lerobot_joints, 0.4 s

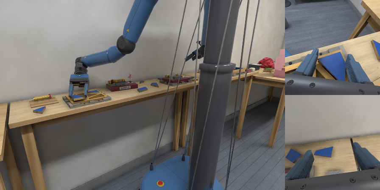R joints 60 -8 110 49 -76 116, 414 -466 171, 82 5 -57, 6 -100 0, 94. L joints 32 21 56 -43 -102 -60, 321 543 53, -67 36 -65, 47 88 0, 66. Torso joints 830. Base. Camera -558 758 325, 77 -56 -31, -59 -81 0
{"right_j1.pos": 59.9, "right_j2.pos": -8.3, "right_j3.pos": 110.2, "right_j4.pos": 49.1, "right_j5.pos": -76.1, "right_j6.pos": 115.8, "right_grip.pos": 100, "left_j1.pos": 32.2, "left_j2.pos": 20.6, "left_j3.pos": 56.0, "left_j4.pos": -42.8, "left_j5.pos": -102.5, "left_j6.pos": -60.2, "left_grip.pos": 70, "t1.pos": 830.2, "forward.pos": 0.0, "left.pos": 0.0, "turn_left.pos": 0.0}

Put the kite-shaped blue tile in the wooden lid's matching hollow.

{"right_j1.pos": 60.0, "right_j2.pos": -8.4, "right_j3.pos": 110.2, "right_j4.pos": 49.1, "right_j5.pos": -76.1, "right_j6.pos": 115.8, "right_grip.pos": 100, "left_j1.pos": 32.0, "left_j2.pos": 21.1, "left_j3.pos": 53.2, "left_j4.pos": -42.8, "left_j5.pos": -100.8, "left_j6.pos": -58.2, "left_grip.pos": 59, "t1.pos": 830.2, "forward.pos": 0.0, "left.pos": 0.0, "turn_left.pos": 0.0}
